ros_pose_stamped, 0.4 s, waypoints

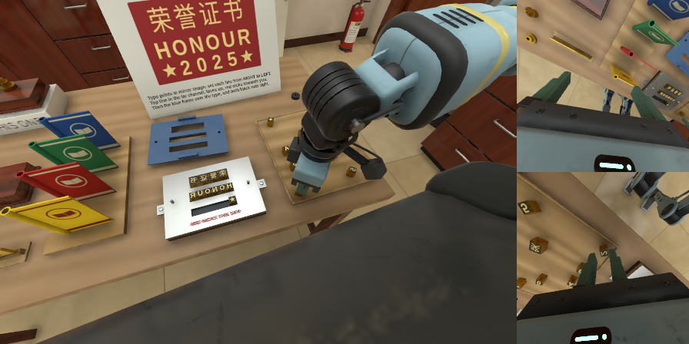R 357 -185 55, 1 0 -100, -73 68 0, 23. L 450 350 233, 0 0 -100, 20 -98 0, 110. Base. Head -20 58. Camera 201 -24 426, 49 -18 -85, -35 -94 0
right_pose: {position: {x: 0.3569, y: -0.1852, z: 0.0553}, orientation: {x: -0.398, y: 0.917, z: -0.001, w: 0.002}}
right_gripper: {position: 0.0233}
left_pose: {position: {x: 0.4499, y: 0.3499, z: 0.2333}, orientation: {x: -0.995, y: -0.101, z: -0.001, w: 0.002}}
left_gripper: {position: 0.1100}
base: {forward: 0.0000, left: 0.0000, turn_left: 0.000}
head: {pan: -0.353, tilt: 1.015}

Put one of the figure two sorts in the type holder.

right_pose: {position: {x: 0.3556, y: -0.1836, z: 0.0301}, orientation: {x: -0.399, y: 0.917, z: -0.003, w: 0.003}}
left_pose: {position: {x: 0.4499, y: 0.3499, z: 0.2331}, orientation: {x: -0.995, y: -0.101, z: -0.001, w: 0.002}}
head: {pan: -0.352, tilt: 1.014}
